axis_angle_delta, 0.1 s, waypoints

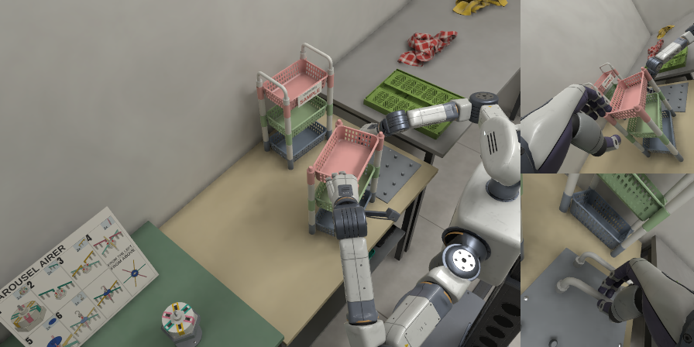R 552 -271 75, 0 0 -100, 99 -13 0, 7, tips 15 34 124, 24 56 126, 6 56 125, -10 40 64, -21 40 57. L 383 224 450, 23 -35 -91, -51 75 -42, 42, tips 15 -18 124, 21 -75 125, 4 -75 125, -13 -76 121, -28 -78 109. Base. Camera 38 945 1508, 43 -48 -77, -81 -58 -9

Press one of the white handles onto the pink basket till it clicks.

right position: 0.0 -0.1 0.2; gripper: 0.0; thumb: 0.1 1.5 -0.5; index: -0.1 -0.8 -0.3; middle: 0.0 -0.6 -0.3; ring: 0.0 0.0 -0.3; little: 0.1 0.1 -0.2
left position: 0.0 -0.1 0.0; gripper: 4.2; thumb: 0.0 0.1 -0.1; index: 0.0 -0.1 0.1; middle: 0.0 0.1 0.0; ring: 0.0 -0.1 0.0; little: 0.0 0.1 0.0
base: 0.0 -0.1 0.0
